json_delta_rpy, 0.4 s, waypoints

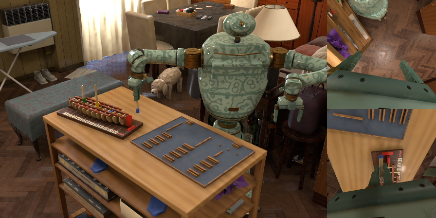R 321 -542 198, -5 -8 -100, 90 -43 -1, 10. L 371 234 95, 0 0 -100, 0 100 0, 110. Base. Camera 1999 -391 1016, -88 -1 -47, 0 100 -1

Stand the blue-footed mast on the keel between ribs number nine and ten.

{"right": {"position": {"x": -43.8, "y": -110.0, "z": 17.4}, "rotation": {"roll": -0.5, "pitch": 0.0, "yaw": -6.4}, "grip": 0.00}, "left": {"position": {"x": -0.2, "y": -0.1, "z": 0.1}}, "base": {"forward": 0.0, "left": 0.1, "turn_left": 0.0}}
